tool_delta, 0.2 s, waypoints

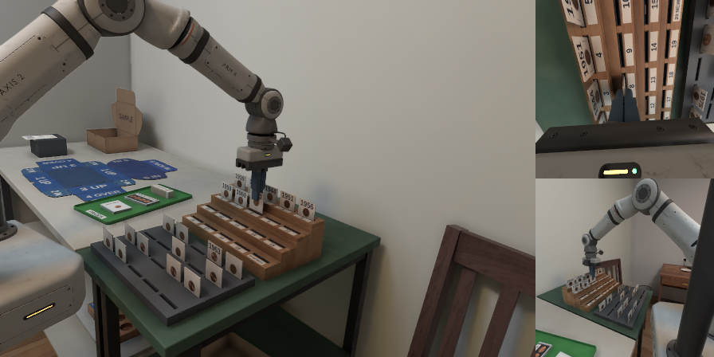R -3 298 865, 0 100 -1, -74 0 -67, 1. Base. Camera 1238, 2 28 96, 100 -8 0

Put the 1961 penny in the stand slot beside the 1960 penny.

R500500509500500500503 B500500500
